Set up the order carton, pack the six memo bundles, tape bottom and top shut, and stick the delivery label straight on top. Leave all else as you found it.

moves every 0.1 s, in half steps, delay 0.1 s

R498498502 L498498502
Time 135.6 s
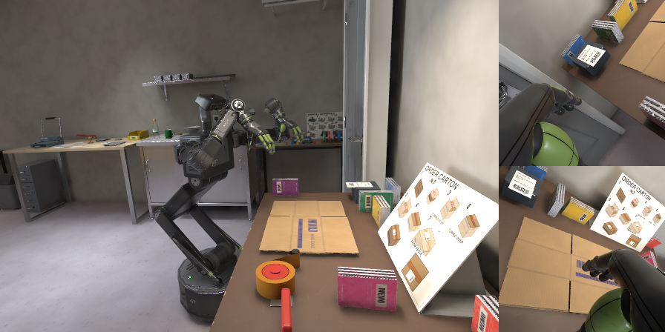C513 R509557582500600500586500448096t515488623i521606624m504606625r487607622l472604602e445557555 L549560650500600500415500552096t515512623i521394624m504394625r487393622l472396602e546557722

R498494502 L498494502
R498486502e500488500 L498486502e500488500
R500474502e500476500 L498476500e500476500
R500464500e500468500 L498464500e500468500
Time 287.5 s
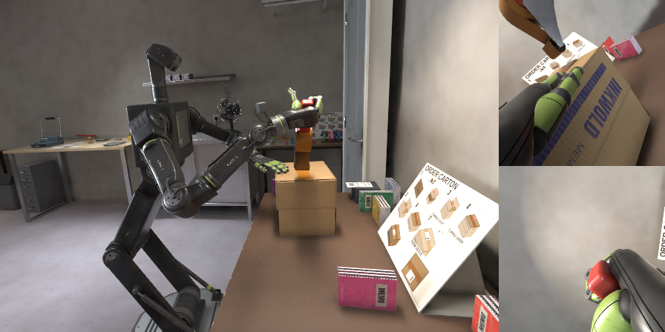C513 R553495480550435557585524453062t515464607i520541566m505541565r489532560l479530560e450566455 L515586547528590466444544570027t556396574i527359600m505349605r483358600l460378586e473553656

R501424581475500503500 L500458544i499505504m500506506r500498499
R502428587473500502500e558438502 L503450563i499495495m499498498r500494495
R504434589473500504500e558434506 L506450574i499492492m499493493r500494494
R504440589475500505500e558438520 L507450578
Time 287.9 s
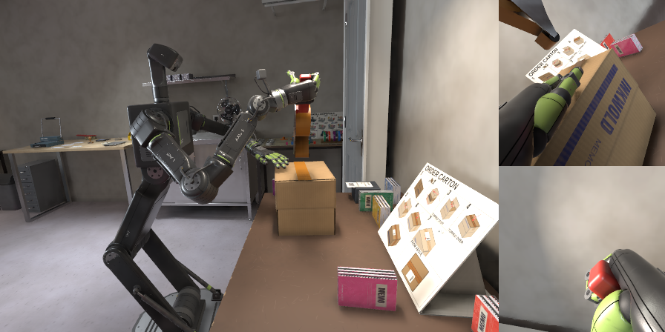C513 R554478500551450570584514448062t515464607i520541565m505540565r489532560l479530560e462555457 L516577555525592469443540572020t556396574i527366606m505357613r483359602l460377585e473544663

R505444594473500504500e558438530 L507452578i500495495m499493492
R505450592473500502500e556440536 L508454572500500502500
R503454591473498502500e550438535 L509454568497500504500m500497497
R500460585472498500500e540440532 L508456560497498508500
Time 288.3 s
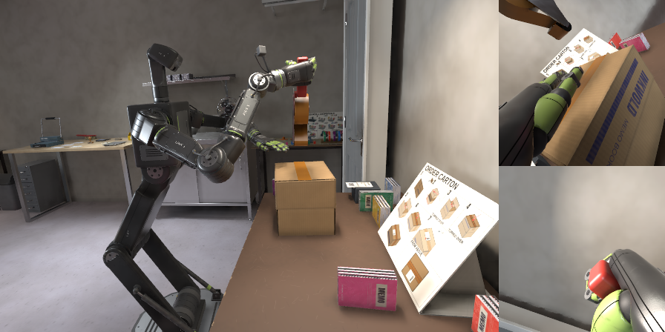C513 R556467521552466578584505446062t515464607i520541565m505540565r489532560l479530560e475541463 L518567572524592469442539572029t556396574i527357597m504348603r483356598l460377585e464531676

R494468574472496498500e529448524 L511458552497496510500
R491482561472496496500e521460521 L512460542494496511500
R489492551471494492500 L511462534494496515500
R484500542471492490500 L512464528492494517500
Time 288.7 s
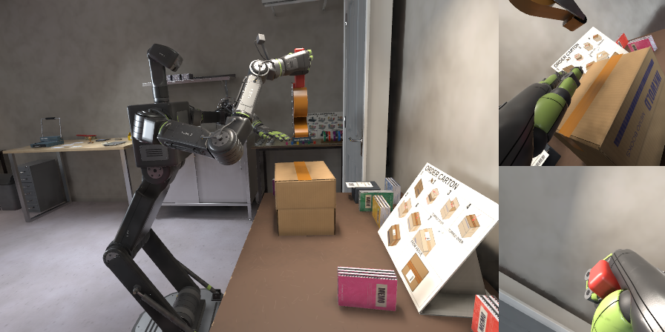C513 R556462537550481584585494448062t515464607i520541565m505540565r490532560l479530560e482530469 L521559583520592467439538570029t556396574i527356597m504347602r483356597l460377585e457522682

R479510533471492488500 L513466520489492521500
R474518525472490484500 L512468512489492523500
R473526517470488484500 L513468506489492525500e513486494
R472532512470488484500 L514472502488490527500
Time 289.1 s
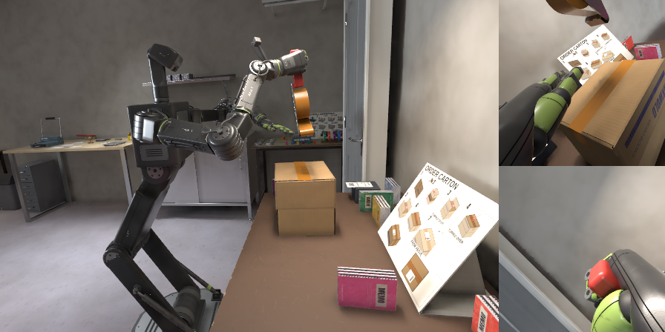C513 R552465547543497590586473457062t515464607i521541565m505540565r490532560l479530560e481528467 L524551589507591460429533563029t556396574i527356597m505347602r483356597l460377585e456519683

R468532512470486482500 L514470500486490526500
R470534512468486481500 L514470502486490526500
R470530514469486479500 L516472504486490526500
R468530516470486482500 L516472504486490526500
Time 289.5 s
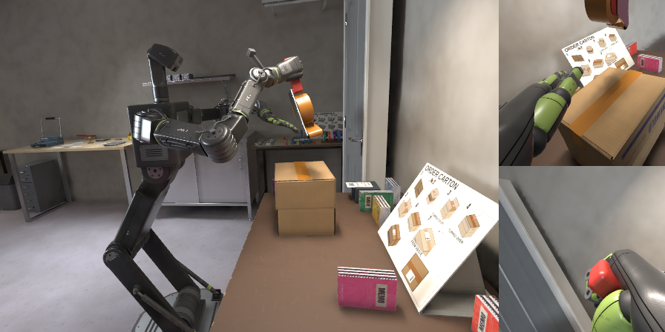C513 R547473550536510593585456472062t515464607i521541565m505540565r490532560l479530560e477527460 L527546589494588452421525555029t556396574i527356597m505347602r483356597l460377585e459517682

R468532516468486481500 L514472502486490526500
R470530514468488481500 L514472502489490525500
R470532514469488479500 L514472504489490525500
R468532516469486479500 L514472502486490526500
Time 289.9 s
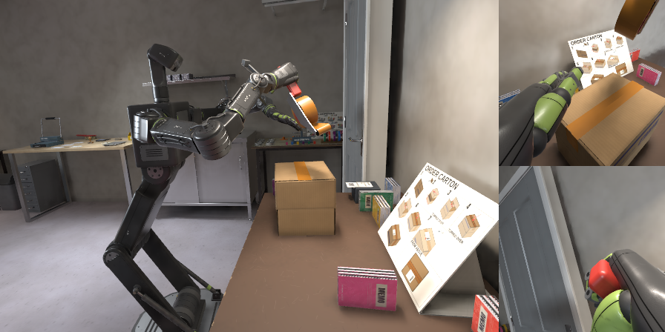C513 R540482553529528591579439494062t515464607i521541565m505540565r490531560l479530560e473523454 L530539590479578442412511546029t556396574i527356597m505347602r483356597l460377585e462517680

R468532516468486481500 L514472502486490526500
R470530516468488481500 L514474504486492526500
R467532518467488479500 L514474504486492526500
R467532518467486479500 L514474504486490526500
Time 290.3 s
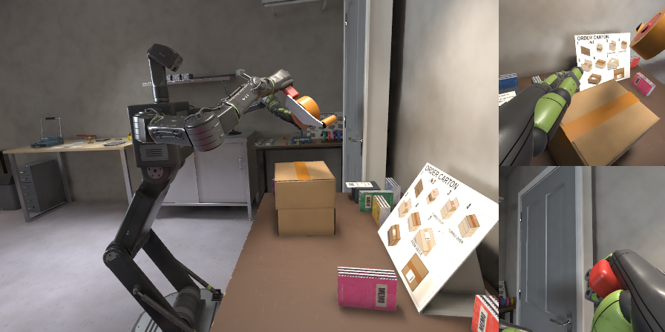C513 R534490557526543586569429515062t515464607i521541565m505540565r490531560l479530560e470516450 L534533591469566432408497539029t556396574i527356597m505347602r483356597l460377585e465516677

R467532518467486479500 L512472502489490525500
R468532516467488479500e494462499 L512472504489490525500e514488490
R465532517467488479500e493446505 L512474504486490526500
R465532519467486479500e497446510 L514474502486490526500
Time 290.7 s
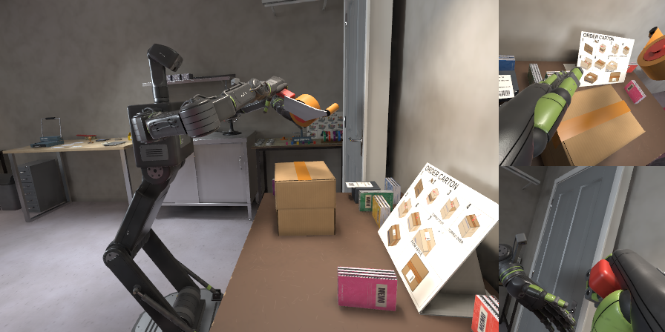C513 R528499560525558577556426538062t515464607i521541565m505540565r490531560l479530560e468507448 L537527591462552424407482533029t556396574i527356597m505347602r483356597l460377585e468515675

R467530520467486479500i500501498m500500499 L512474502486490526500
R465534521467488479500i500501497 L512472504486490526500
R465534519469488477500i500502496m501501498 L512474504486490526500
R465534517467486477500m501502496 L512474502487490524500
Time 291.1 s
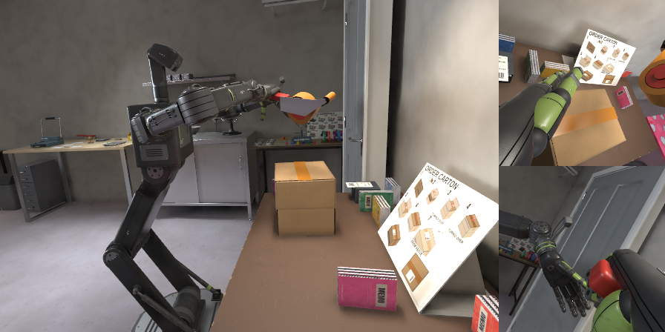C513 R522506563526569567543429556062t515464607i521541565m505540565r490531560l480530560e467499450 L540522592460538417410468529029t556396574i527356597m505347602r483356597l460377585e470514673

R465532519467486479500i500503495m501503495 L510474501489490525500
R467532520467488477500m500503494 L510472501488490527500
R467532518469488477500 L512474502486492526500
R465532517469486479500 L512474502486492526500
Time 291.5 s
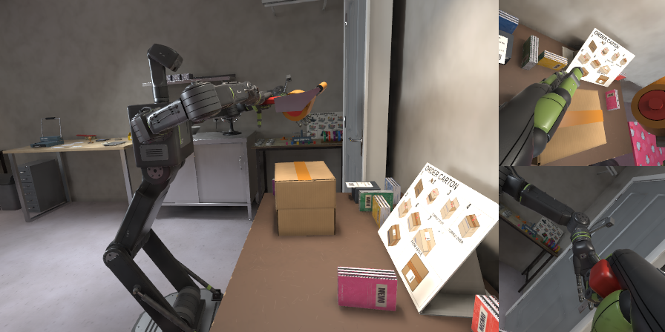C513 R515516567532579552524440576062t516464607i521541565m506540565r490531560l480530560e469497452 L543515592461519410416452526029t556396574i527356597m505347602r483356597l460377585e472513671

R467532518467488479500i500501499m499500499 L510474501486490526500
R465534517467488477500i500502498m499501499 L508472501486490526500
R465534517469486477500i500503497m499502498 L510474501486490526500
R474524513476490483500m499503497 L508478501489492519500
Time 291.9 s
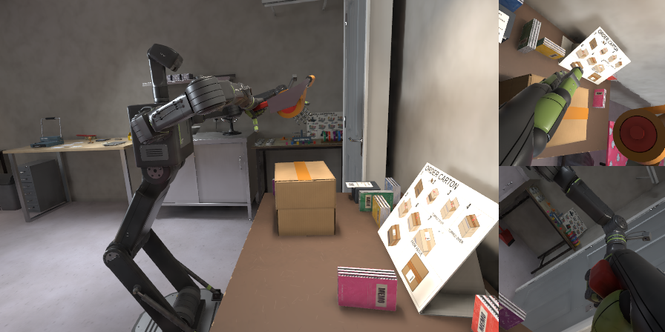C513 R509524571540584536509457590062t515464607i521541565m505540565r490531560l480530560e472493457 L547509593465501406426438527029t556396574i527356597m505347602r483356597l460377585e474512670

R487508504487496490500i500503495m499503495
Rm500503494 L498496498500500502500
hold
R497496495496500497500
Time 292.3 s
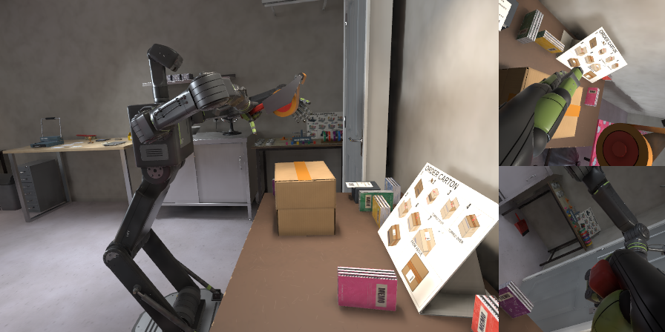C513 R506528573544585530502466594062t515464607i520542565m505540565r490531560l480530560e474491461 L548506593468494405431433527029t556396574i527356597m505347602r483356597l460377585e474512669

R496496497497500495500i500501499m500500499
R496496499497500495500i500501498m501500498
R496496499497500495500i501502497m501501498
R496494497497500495500i501503495m501502496
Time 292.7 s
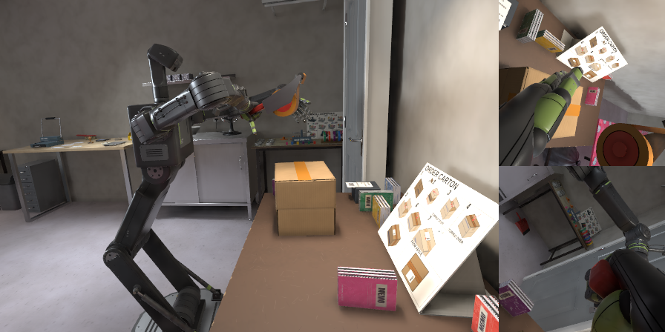C513 R506528572545585529502467594062t516464607i520541565m505540565r490531560l480530560e474490461 L548506593468494405431433527029t556396574i527356597m505347602r483356597l460377585e474512669

Ri501502495m500503495
R496496497i500502495
hold
hold
L495496495
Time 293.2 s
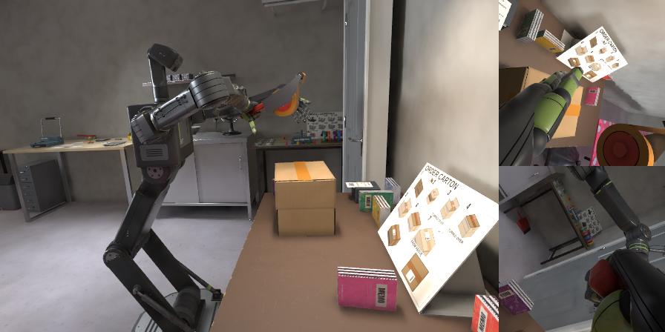C513 R506528572545585528501468595062t516464607i521541564m506540565r490531560l480530560e474490461 L548506593468494405431433527029t556396574i527356597m505347602r483356597l460377585e474512669

hold
hold
hold
Lt504502501i499501501
Lt523521509i498504504m500503502r500500501
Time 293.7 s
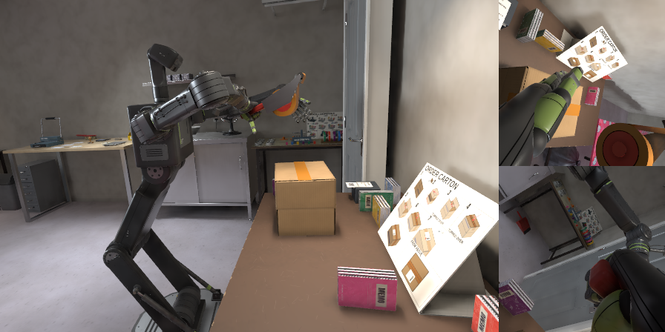C513 R506528572545585528501468595062t516464607i521541564m506540565r490531560l480530560e474490461 L548506593468494405431433527029t556396574i527356597m505347602r483356597l460377585e474512669

Lt529554525i496509507m500509505r502504503l502499500
Lt510586537i495512508m500514505r503508505l505499499
Lt467603532i496510506m499518503r504509504l508498499
Lt435592511r503509503l507498498
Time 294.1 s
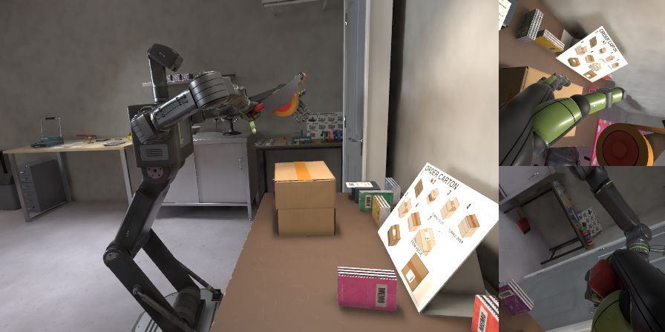C513 R506528572545585528501468595062t516464607i521541564m506540565r490531560l480530560e474490461 L548506593468494405431433527066t583442598i523365604m505356607r484360601l462376585e474512669

Lt442559496m500508500l505499499
Lt466529489r501504501
Lt492511493m500501500
Lt497504496
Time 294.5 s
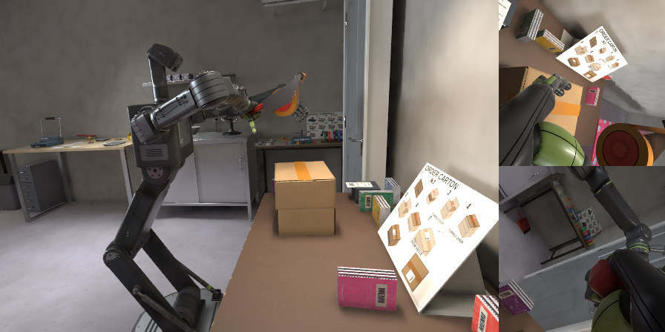C513 R506528572545585528501468595062t516464607i521541564m506540565r490531560l480530560e474490461 L548506593468494405431433527096t518534610i521370606m504370608r487369604l468375584e474512669

Lt496501498
L491496477t497497501i500501501m500501500r500503504l501502503
L478492438500500498500t499489507i500506504m500503502
L468488413t500496502i500502502m500501501r500503503
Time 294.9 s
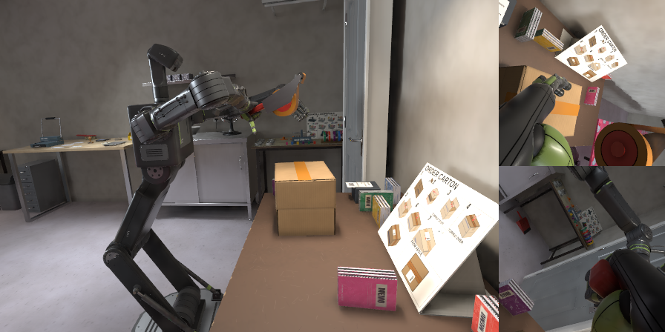C513 R506528573545585528501468595062t516464607i521541564m506540565r490531560l480530560e474490461 L547506589468494405431433527096t515535608i521371607m504370608r488371606l470376585e474512669

L466488408t500488507i500507504m500504502
L469490417t500503498i500500501m500502502
L472492425t500496503i500502501m500502501
R498496500497500495500 L473492432t500507497i500498500m500500502
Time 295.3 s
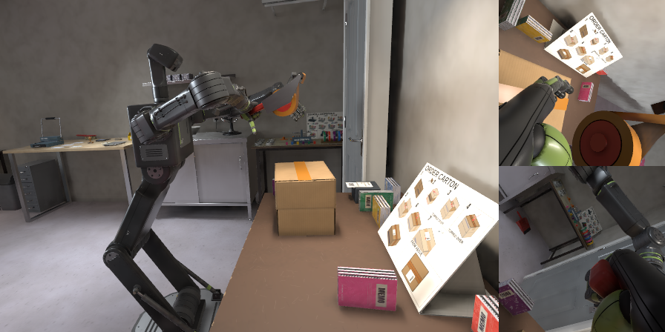C513 R506528572545585528501468595062t516464607i521541564m506540565r490531560l480530560e474490461 L541504571468494405430434527096t515528612i521376611m504374611r488373608l470378587e477511666

L476494440t500497502i500502501m500501500
L479496449t500505497i500497498m500499499
L482496455i500499500m500499500
L486494468m500499500
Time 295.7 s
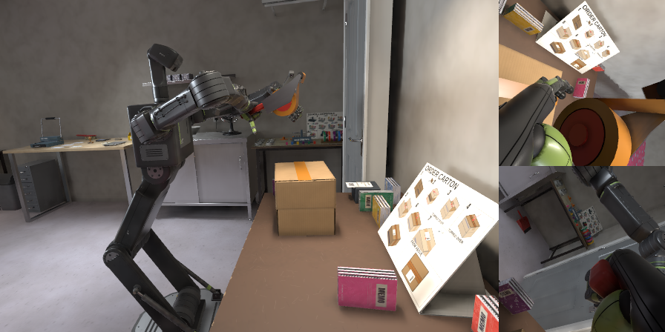C513 R506528572545585527501469595062t516464607i521541564m506540565r490531560l480530560e474490461 L536503558468494405430434527096t515530612i521375610m504374611r488373608l470378587e479510663

Lm500500501
L496498497
hold
hold
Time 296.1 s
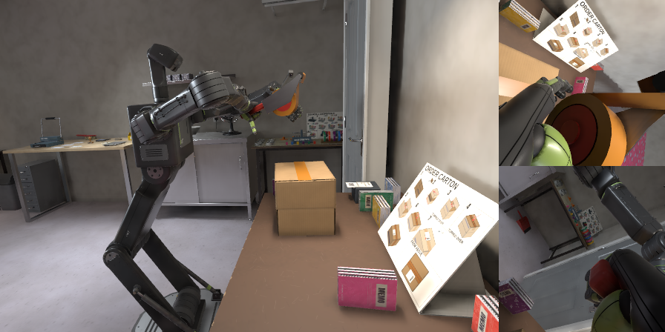C513 R506528572545585528501468595062t516464607i521541564m506540565r490531560l480530560e474490461 L535503555468495405430434527096t515533610i521374611m504373611r488373608l470378587e480509661

R496496497498500498500
L496498499
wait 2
L498498502t500497502i500506504m500505504r500505504l501505505
Lt500495504
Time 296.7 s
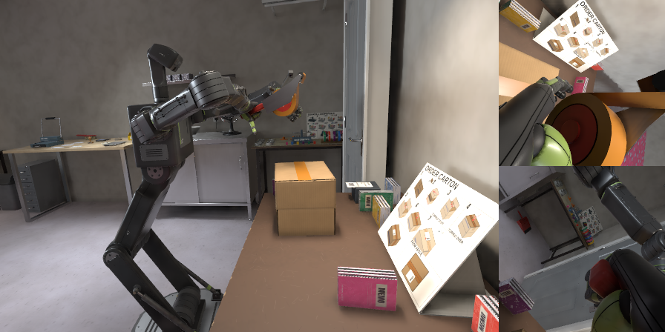C513 R506528572545585528501468595062t516464607i521541564m506540565r490531560l480530560e474490461 L535503555468494405430434527096t515533610i521374611m504373612r488373608l470378587e480509661

Li500505504m500505504r500505504
Li500504503m500505504r500505504l501503503
Li500504503m500505504r500505504
Lt500499501i500505504m500505504r500505504l501503503
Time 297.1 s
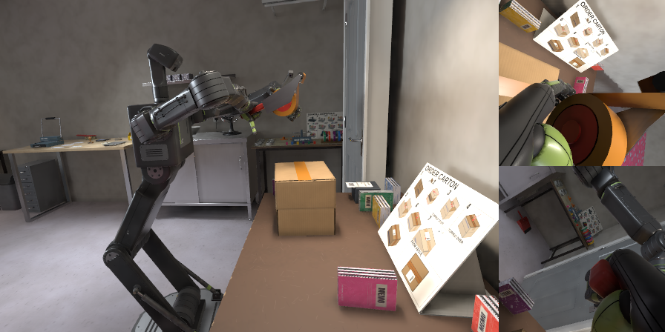C513 R506528572545585528501468595062t516464607i521541564m506540565r490531560l480530560e474490461 L536503556468494405430434527096t515528614i521379615m504378616r488378612l471382591e480509661

Lt500498501i500504503m500506503r500506504l500504504
Lt500496502i500505503m500506503r500506504l500504504
Lt500495502i500502501m500506503r500506503l500505504
Lt500495503i500501500m500504503r500506503l500505503
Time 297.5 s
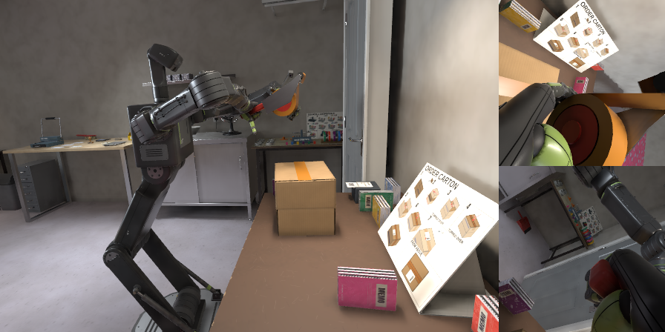C513 R506528572545585528501468595062t516464607i521541565m506540565r490531560l480530560e474490461 L536503556468494405430434527096t515525616i521385619m504386621r488386618l472387596e480509661

Lt500496503m500504503r500506503l500504503
Lt500496503m500505503r500505502l500505503
Li500499500m500506502r500505501l500505503
Lt500494503m500501499r500505500l500505503
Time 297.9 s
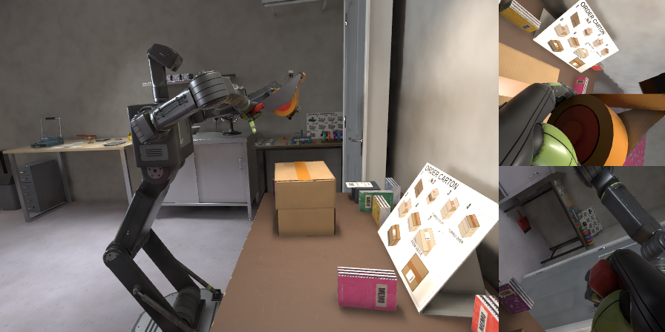C513 R506528572545585527501468595062t516464607i521541565m506540565r490531560l480530560e474490461 L536503556468494405430434527096t515520619i521386619m504390624r488393621l472392600e480509661

Lt500494503m500500499r500506500l500502502
Lr500501500
Li500502501r500498501l500499500
Lt501483503i500510504m500505501r500498501
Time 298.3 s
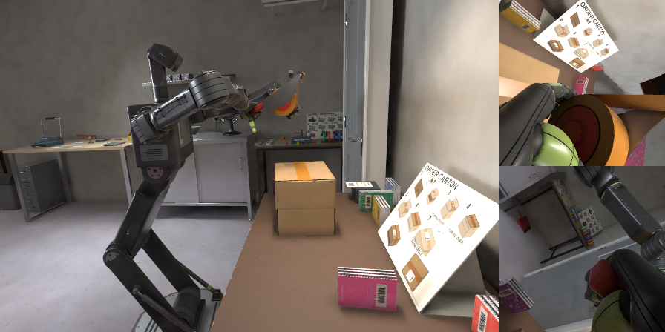C513 R506528572546585527501469595062t516464607i521541565m506540565r490531560l480530560e474490461 L536503556468495405430434527096t515515622i521385619m504391624r488396621l472397603e480509661

Lt501465504i499519506m500511502
Lt502452500i499525506m500517502r500506501
Li499525506m500518502r500507502
Lm500519502r500508502
Lt500459500m500519502
Lt500459499
hold
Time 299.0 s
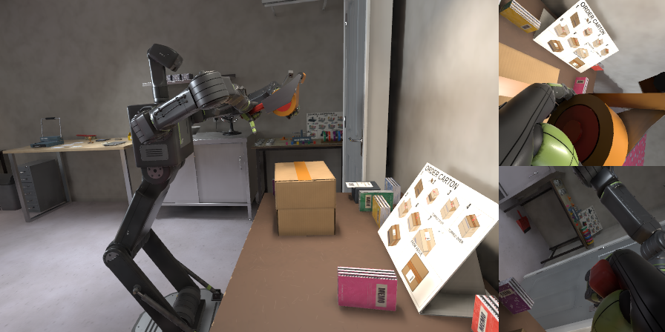C513 R506528572545585527502468595062t516464607i521541564m506540565r490531560l480530560e474490461 L535503556468495405430434527096t515507624i521389620m504391624r487395622l472396603e480509662

hold
R496498501500498500500i500500499m500500499r500500497l501500498
Rr500500499l500500499
Rt500499499i500501500m500501500r500501501l499501501
Ri500502501m500502500r499502500l498502502 Lt498460499m501522502r502509502
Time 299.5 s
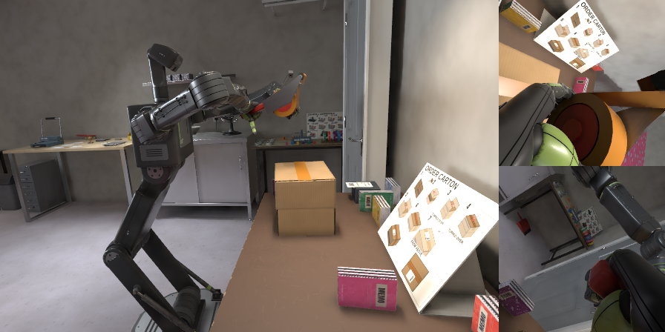C513 R506528572544585528502468595061t516464607i521541565m506540566r490531561l480530560e474490461 L536503556468495405430434527096t516505624i520387619m503389624r486393622l472396603e480509662

Ri500501516m499505516r499506518l498505517
R496498499498500498500i500521551m499541552r498542554l499528545
Ri501575543m499588538r498597541l498578533
Ri500584524m499583521r496594520l492587508
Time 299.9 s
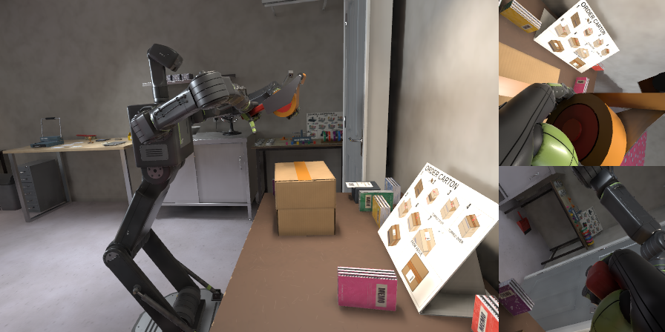C513 R506528572545585528501468595064t515463606i521540585m505544586r489536584l478534581e474490461 L535503556468495405430434527096t514505624i521387620m503389624r487393621l472396603e480509662

Ri500559498m499550496r500558493l493563483
Rt500501500i500526490m499515494r500513494l496523484
R492490497i500510495m500506498r501505498l499507493
R485476494i500508496r500505497l498505494
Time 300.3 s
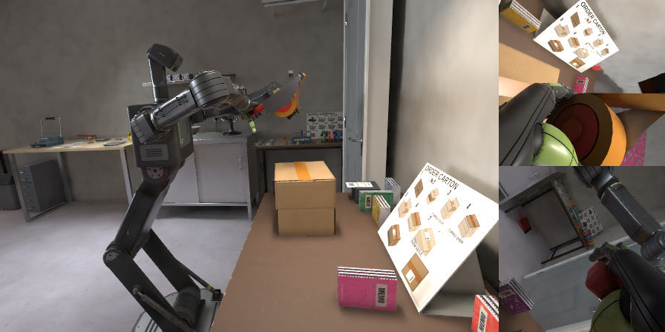C513 R506528572545585528501469595096t515463606i521621611m504624610r488625607l471619590e474490461 L536503556468495405430434527096t514505624i521387620m503389624r487393621l472396603e480509661

R478462495m500503499l499504495e484474496
R474450500i500502499m500502500r500502498l499503496 Lt499462499i500526506
R471436504l500501499
R467426507
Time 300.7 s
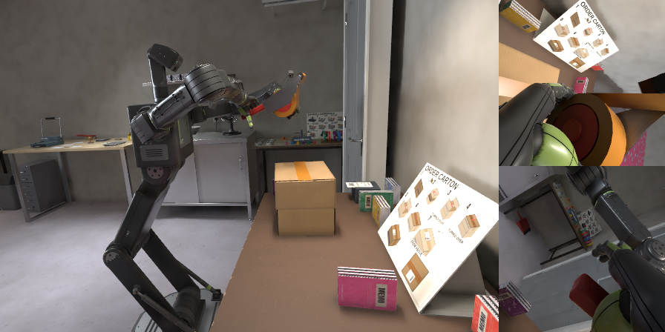C513 R502520572545585528501468595096t516464606i521629607m504630608r487630605l470624584e471485461 L535503556468495405430434527096t514505624i521387620m503389624r487393621l472396603e480509661

R471426494501500504500l500501500
R480438467505498509500
R492458458505498509500
R498482473503498505500
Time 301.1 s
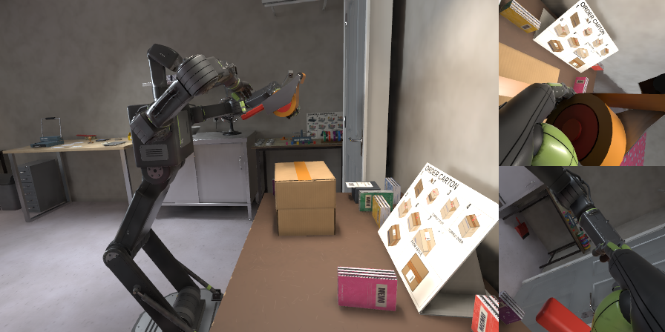C513 R496506570543586529502467594096t516464606i521629607m504630608r487630604l469625584e466480458 L535503556468494405430434527096t513505624i521388619m504389624r487392621l472396603e480509661

hold
hold
hold
Lt501462499i499525506r502511503
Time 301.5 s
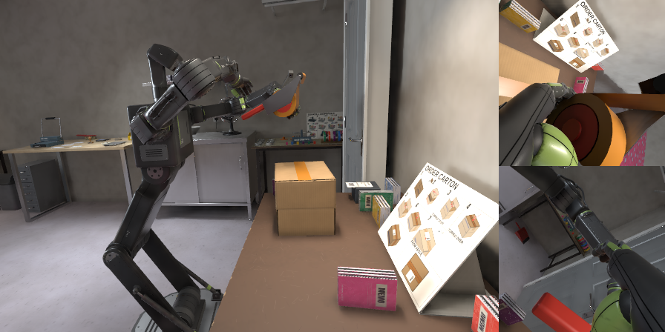C513 R496503566540586531501466594096t516464606i521629607m504630608r487630604l470624585e465482456 L536503555468495405430434527096t513505624i521388619m504389624r487392621l472396603e480509661

hold
R496500499 L496494497
L496494499
hold
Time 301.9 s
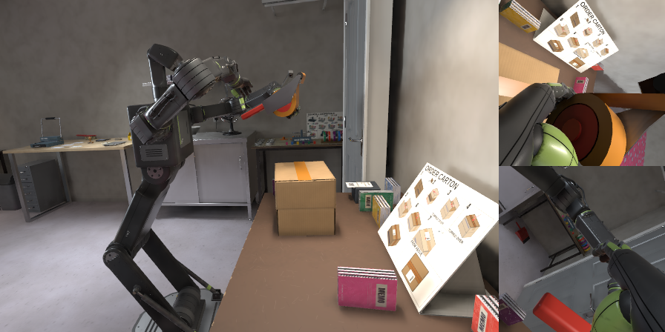C513 R496504567540586531501466594096t516464606i521629607m504630608r487630604l470624585e465482456 L535503556468495405430434527096t514505624i521388619m504389624r487392621l472396603e480509661

hold
L496496499
R497500495500502502500
R497498465505514509500e476504472 Lt501463500m501523502r502512503
R495498433512524516500e451514445
R493496416513528520500
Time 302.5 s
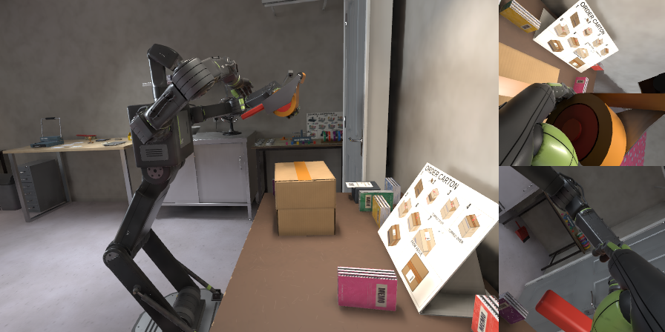C513 R496504564539587530507465593096t516464606i521629607m504630608r487630604l470624584e463482454 L535503556468494405430434527096t514505624i521388619m504389624r487393621l472396603e480509662

R494498414513530522500
R499500417513530522500
R505502420511528522500 L496498501500502498500
R511506419511528522500 L486504510502510488500
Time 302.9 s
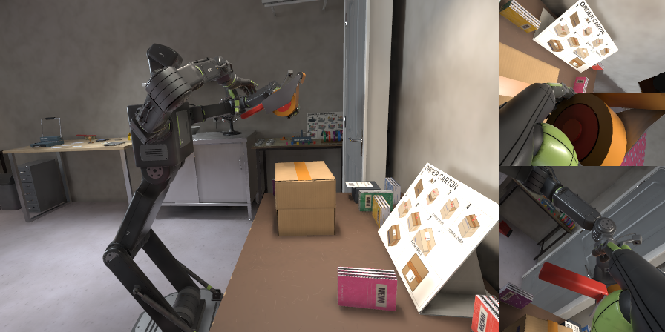C513 R496504546532589532533458585096t516464606i521629607m504630608r487630604l470624584e450489440 L535503555468495405430434527096t514505624i521388620m504389624r487393622l472396603e480509662

R517510418511528520500e444536464 L477510517505520477500
R526514417511528520500e448534471 L471512520506524473500e499512508
R532516416511528520500e459534478 L469510520506522473500
R542520413511528520500e464532481 L469510518506522473500
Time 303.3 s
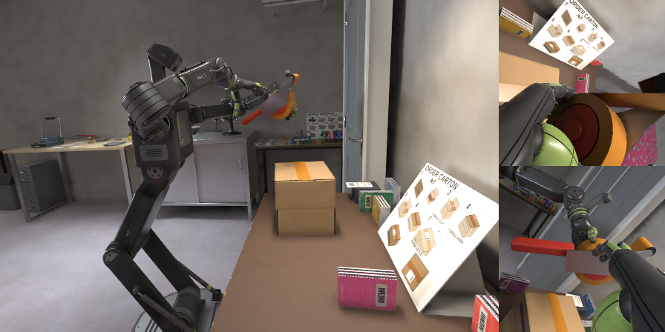C513 R499506530526590534553457573096t516464606i521629607m504630608r487630604l470624584e438497432 L532505558458502409426441533096t514505624i521388620m504389624r487393622l472396603e480511663

R549524412511528522500 L471512518508524473500
R553526412511528520500 L471514518508524473500
R555530411511528520500 L471512520506522473500t500464500i499525506r502512503
R555530411511528520500 L469512520506522473500
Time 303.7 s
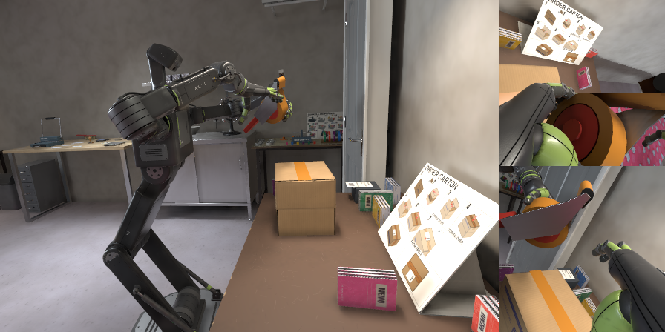C513 R510512508518590539576462553096t516464606i521629607m504630608r487630604l470624584e431504428 L524510563444518419422457545096t514505624i521388620m504389624r487393622l472396603e478514664

R555528411511528520500 L467510518506524473500
R557528411511528520500 L467510518508524473500
R552528418510526517500 L469512520508522473500
R531516450505518511500 L469512520506522473500
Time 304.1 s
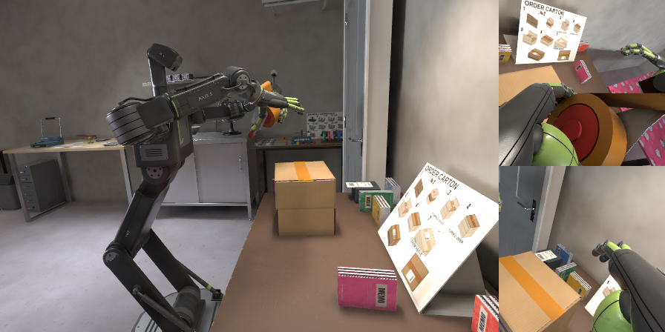C513 R523519488512589545590471532096t516464606i521629607m504630608r487630604l470624584e431507428 L518513567436535431423471557096t514505624i521388620m504389624r487393622l472396603e477515666

L469512520506524473500
R497496504 L467510520506524471500
L465510519506522471500
L467512520508522473500
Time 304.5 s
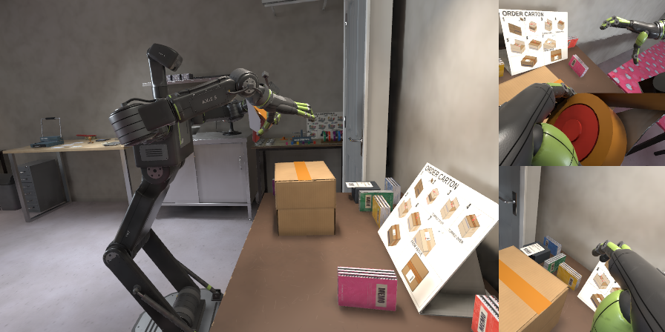C513 R527521482511588546594475524096t516464606i521629607m504630608r487630604l470624584e431507428 L511518571435552445429485569096t514505624i521388620m504389624r487393622l472396603e476516667

L469512520508524473500
L467512518508524473500e493494509
L467512518506522473500e490492511
L467512520506522473500
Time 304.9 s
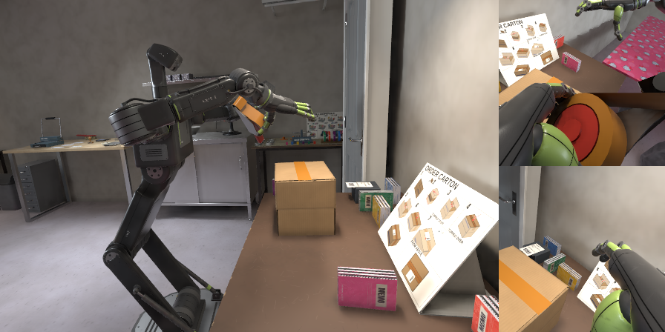C513 R527521482512588546594475524096t516464606i521629607m504630608r487630604l470624584e432507428 L505522576439568459440494580096t515505624i521388620m504389624r487393622l472396603e474516669

L465510519508522473500
L465510519508524473500
L467512520506524473500
L467512518506522473500
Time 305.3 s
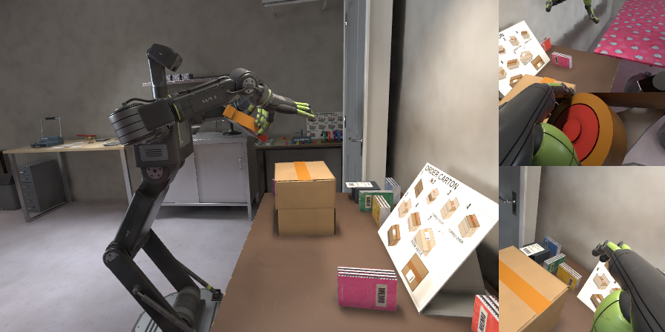C513 R527521482512588546594475524096t516464606i521629607m504630608r487630604l470624584e432507428 L498525580449582473454501589096t515506624i521388620m504389624r487393622l472396603e471516672

L465512519508522473500
L463512519508522473500
L465514519506522473500
L465514519506524471500t498464500i499526507m500523502r502513503
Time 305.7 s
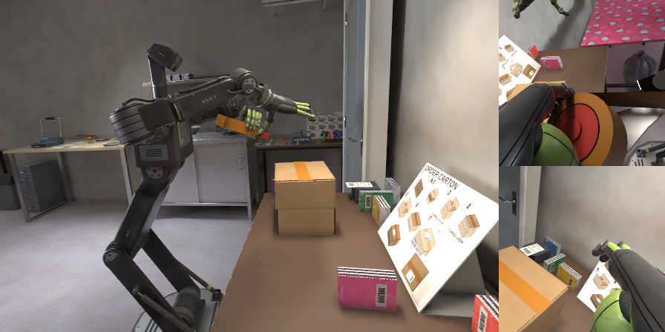C513 R527521482512588546594475524096t516464606i521629607m504630608r487630604l470624584e432507428 L491529584464592485471504596096t516506624i521388620m504389624r487394622l472396603e468516675

L465514519508524471500
L465512519508522473500
L463514519508522473500
L463514519506522473500
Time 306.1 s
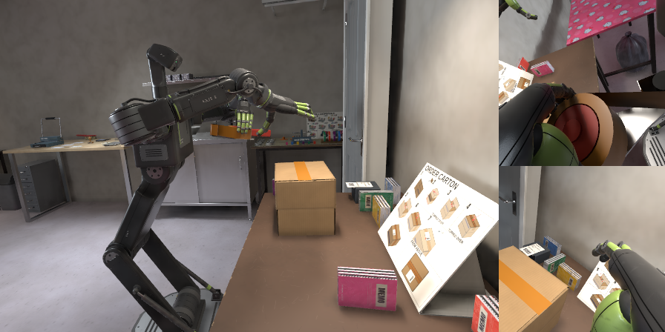C513 R527521482512588546594475524096t516464606i521629607m504630608r487630604l470624584e432507428 L485534589483598494489504599096t516506624i520388620m504390624r487394622l472396603e463516679

L467512520506522475500
L480506513504514484500t496464500i500527506
hold
L498496500
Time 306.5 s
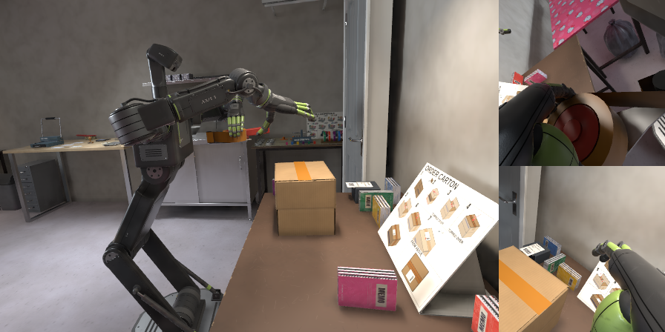C513 R527521482512588546594475524096t516464606i521629607m504630608r487630604l470624584e432507428 L479537592500600500504500600096t516506624i520388620m504390624r487394622l472396603e459516682

hold
hold
hold
R496496501 Lt495463500i500525506
